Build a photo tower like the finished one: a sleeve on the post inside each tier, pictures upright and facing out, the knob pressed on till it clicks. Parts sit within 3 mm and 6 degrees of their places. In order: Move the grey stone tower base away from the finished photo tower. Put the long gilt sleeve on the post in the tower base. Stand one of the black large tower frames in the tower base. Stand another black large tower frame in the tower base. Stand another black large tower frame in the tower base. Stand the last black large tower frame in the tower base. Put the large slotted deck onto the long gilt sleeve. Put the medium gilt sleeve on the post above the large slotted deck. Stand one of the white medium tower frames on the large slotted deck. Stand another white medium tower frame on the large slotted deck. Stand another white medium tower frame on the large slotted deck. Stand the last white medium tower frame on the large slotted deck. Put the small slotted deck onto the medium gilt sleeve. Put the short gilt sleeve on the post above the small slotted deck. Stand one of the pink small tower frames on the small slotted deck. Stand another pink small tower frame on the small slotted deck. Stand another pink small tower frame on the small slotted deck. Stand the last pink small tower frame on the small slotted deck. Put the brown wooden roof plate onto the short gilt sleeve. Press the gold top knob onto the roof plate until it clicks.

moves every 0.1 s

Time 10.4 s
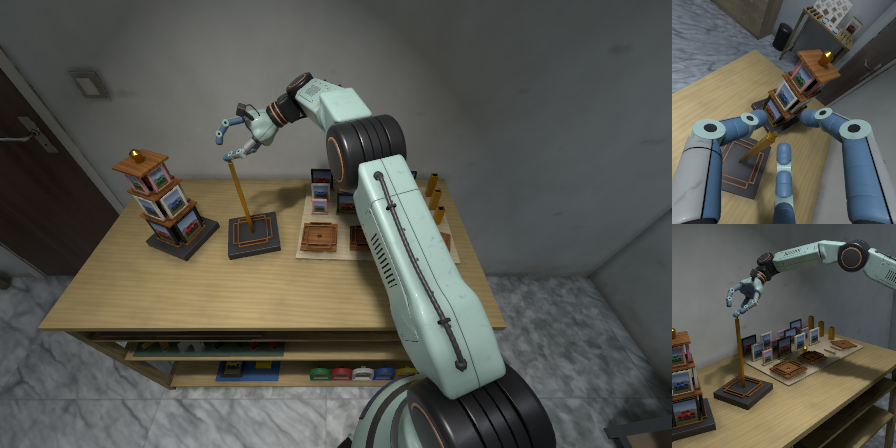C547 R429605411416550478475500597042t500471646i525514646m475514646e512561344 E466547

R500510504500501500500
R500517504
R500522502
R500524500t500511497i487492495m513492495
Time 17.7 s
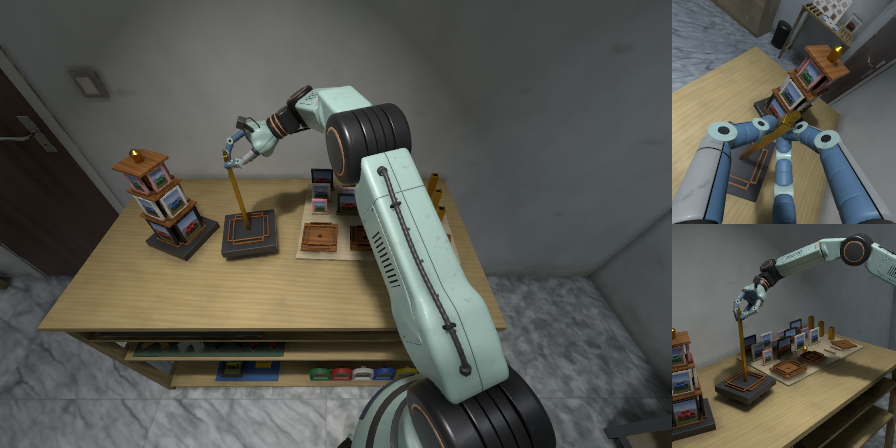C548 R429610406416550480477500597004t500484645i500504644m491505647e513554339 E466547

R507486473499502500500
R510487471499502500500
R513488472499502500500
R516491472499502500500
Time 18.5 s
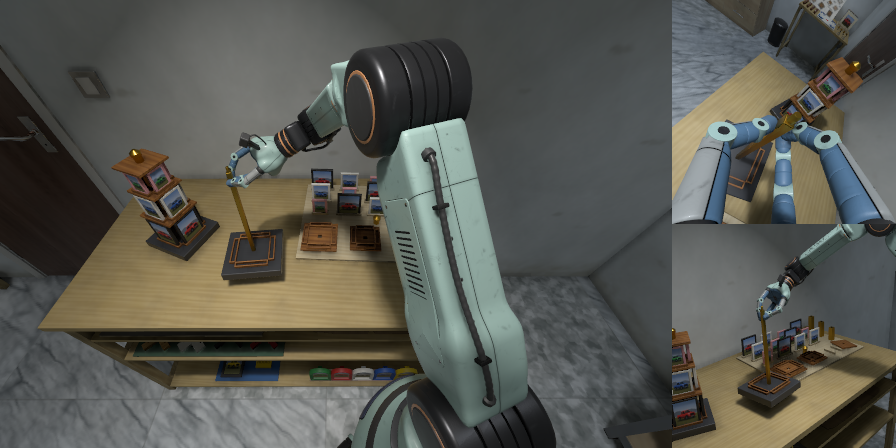C547 R439608384414550487485499599005t500484645i499504644m491504647e519531322 E466547

R516500488
R515500493499500500500
R513499496499500500500
R509499498
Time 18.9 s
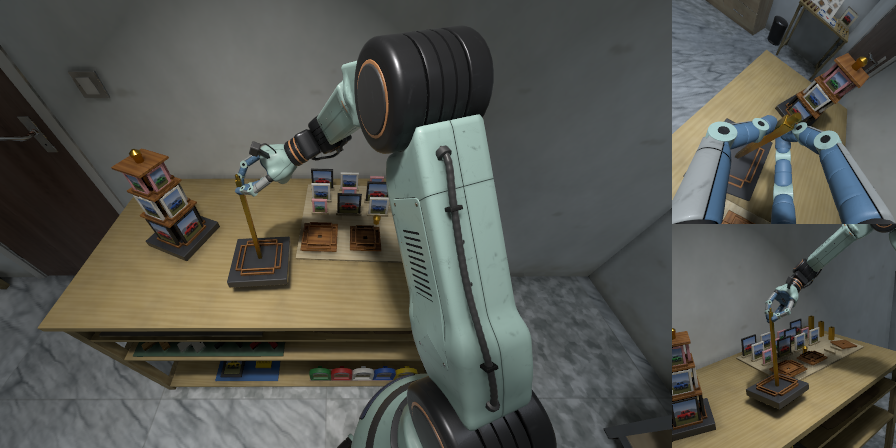C547 R444610381414550488486500599005t500484645i499504643m490504647e521529320 E466547

R506498500
R504498500
R503497500
R503497499
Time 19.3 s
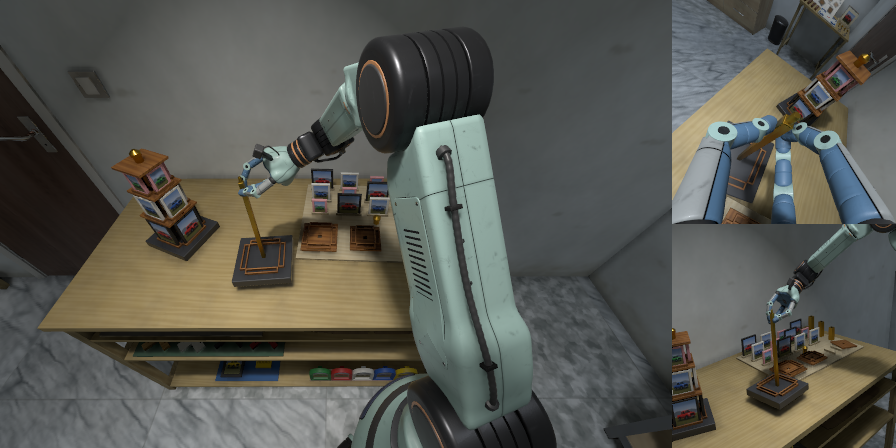C547 R445611381415550488486500599005t500484645i499504643m490504647e521529321 E466547

hold
R502496499
hold
hold
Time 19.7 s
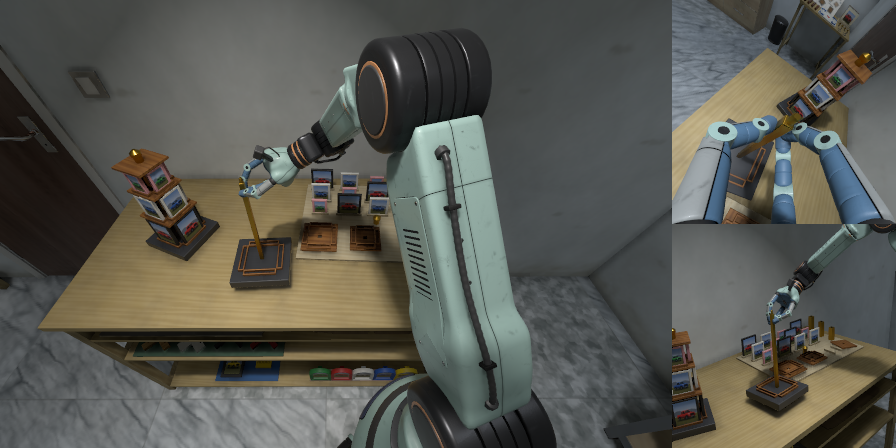C547 R445612381415550488486500599005t500484645i499504643m490504647e521530321 E466547

hold
Ri464474443
hold
hold
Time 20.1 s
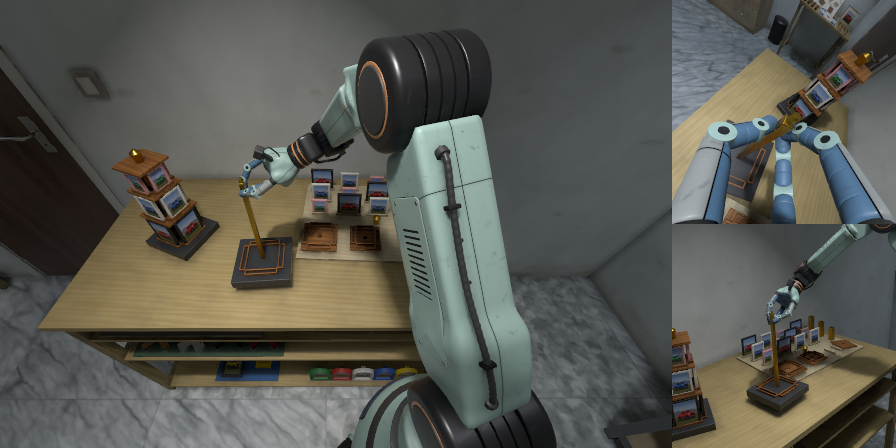C547 R445612381414550488486500599005t500484645i499504643m490504647e521530321 E466547

hold
R503496499
R503498499
R504500499
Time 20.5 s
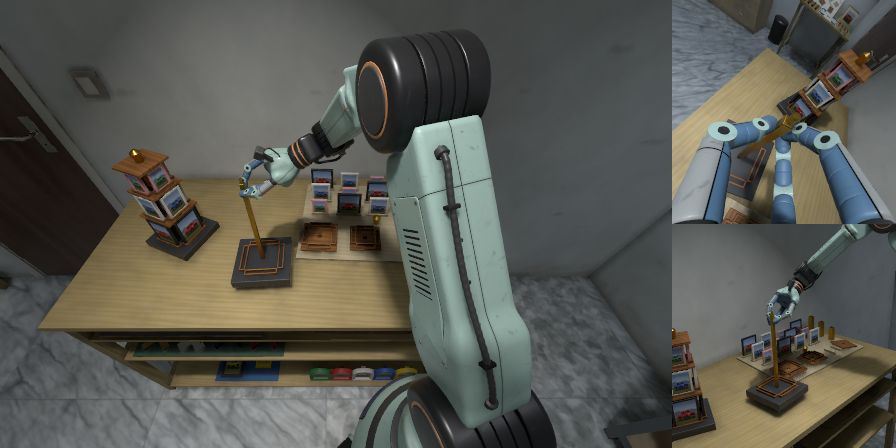C547 R445613381415550488486500599005t500484645i499504643m490504647e521530321 E466547

R504502499
R504503498
R503503498
R503502499
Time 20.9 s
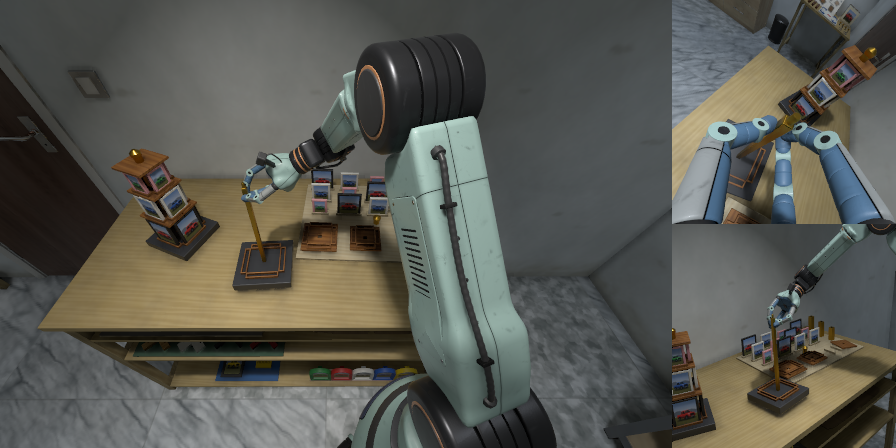C547 R446616381414550488486500599005t500484645i499504643m490504647e521531323 E466547

R503502499
R502503499
R502503499
R502503499
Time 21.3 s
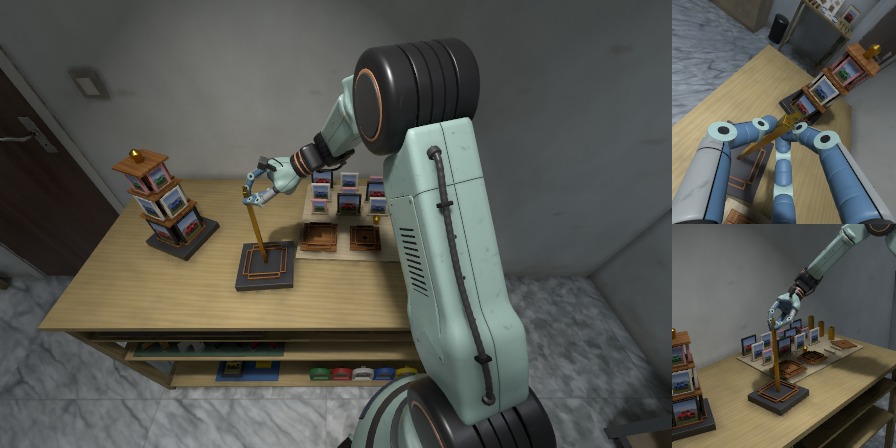C547 R446618381414550488486500599005t500483645i499504643m491504647e520532324 E466547

R501504500
hold
hold
Rt500542465
hold
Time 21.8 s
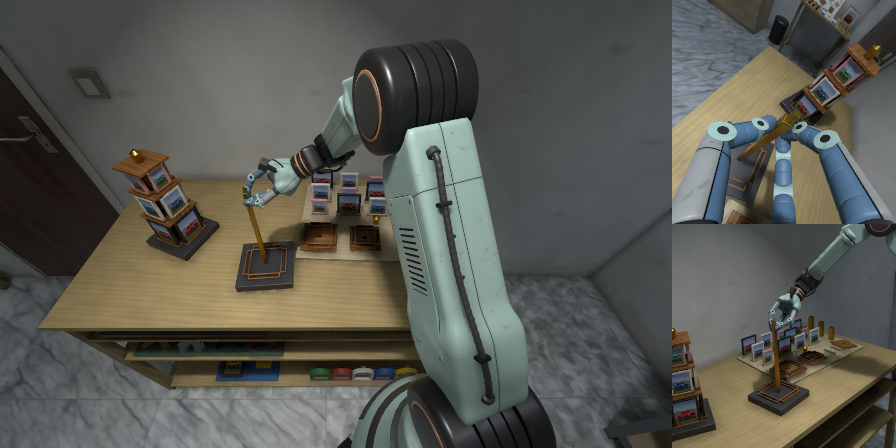C547 R446618381414550488486500599004t500483645i499504643m491504647e520532325 E466547

R499507502501501499500t500534476i468478460m541477456
Rt500513494i486491489m518490489
Rt500499500i500501500m499501500
Rt500498500i502502500m498503500
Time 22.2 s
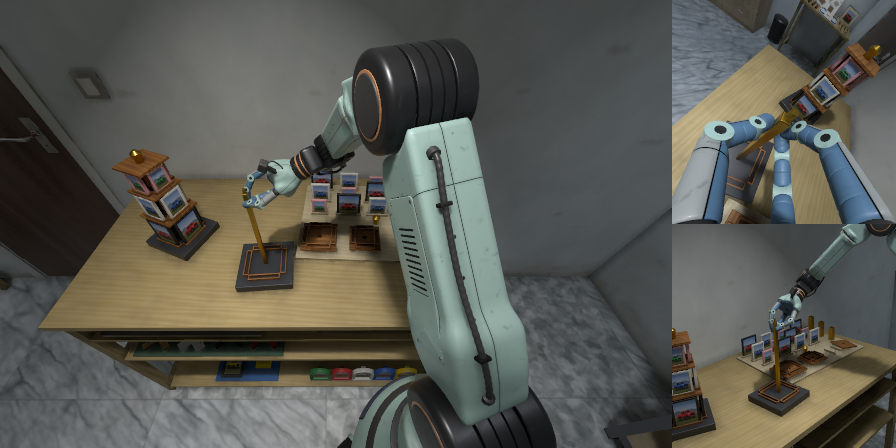C547 R446619381414550489486499599008t500478647i501503644m489503647e520532325 E466547

R499506503t500497499i504504500m496504500
Rt500487499i522512502m484511500
Rt500487498i523511502m485510499
Rt500487499
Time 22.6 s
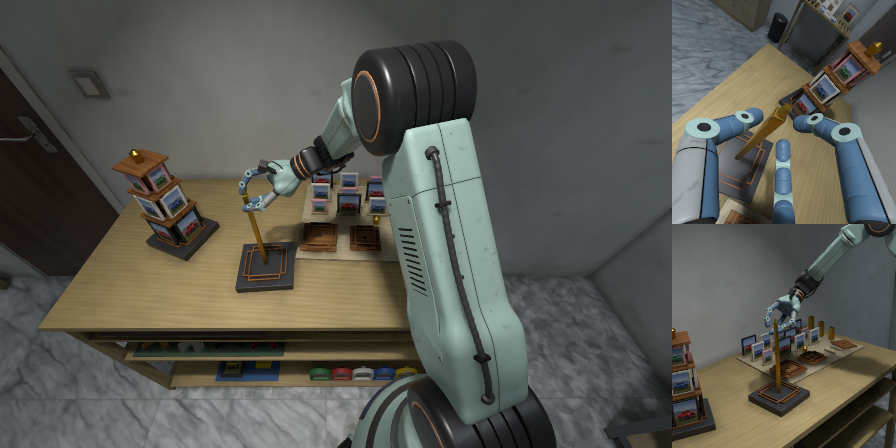C547 R446620382414550489486499599041t500464646i519513646m477512647e520533325 E466547

Rt500497500i511504501
Rt500505501m498502500
Rt500509501
hold
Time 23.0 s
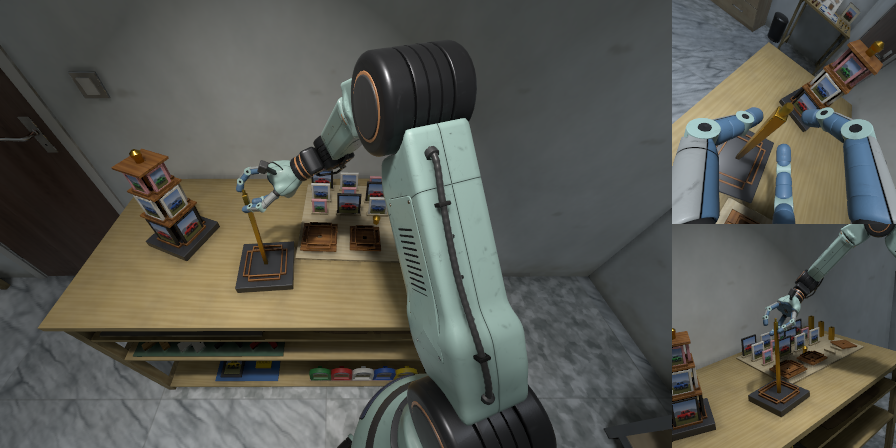C547 R446620381414550489486499599046t500467647i526515646m473515646e520533325 E466547

Rt500503500
hold
Ri501500500
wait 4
R499501501
hold
hold
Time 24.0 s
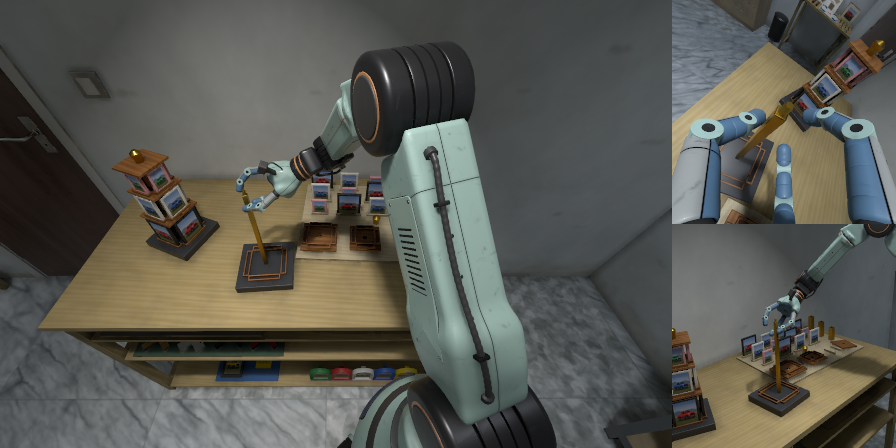C547 R446621382414550489486499599046t500469647i527515646m473515646e520533325 E466547

hold
R504497501
R510495503
R523497507
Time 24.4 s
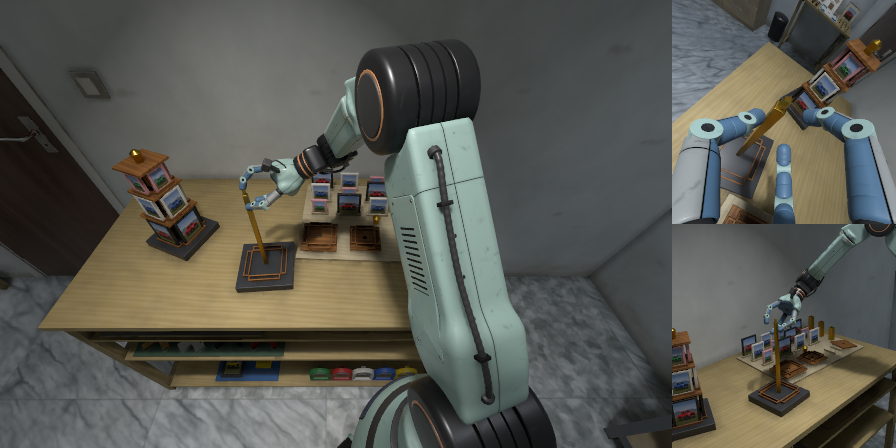C547 R449619383414550489486499599046t500468647i527515646m473515646e521532325 E466547

R537501512
R550506517500500498500
R557509520501501496500t500504500i497498500m503499500
R561510521502502494500t500506498i494496498m507497498
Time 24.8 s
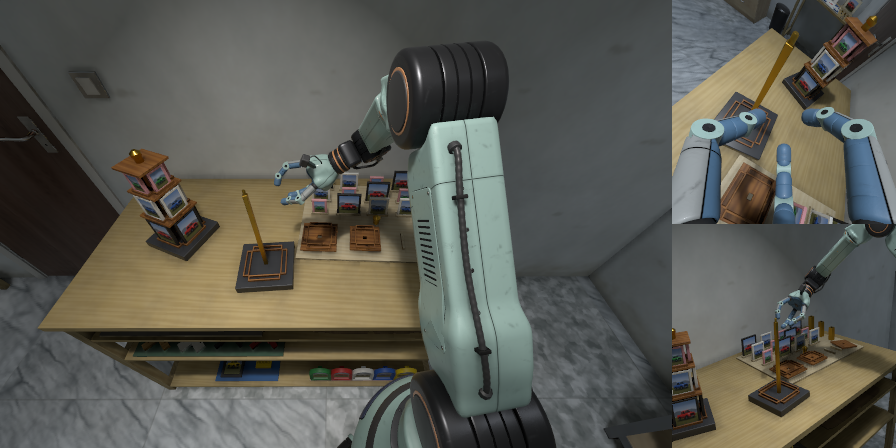C547 R471622390416554490488498599043t500470647i526515646m474515646e530534328 E466547

R561510522502502491500t500503500i497499500m503499500
R560510524503503487500t500507498i492495497m508495497
R560511526505505484500t500499501i501501501m499500501
R560511528507506480500m498501501
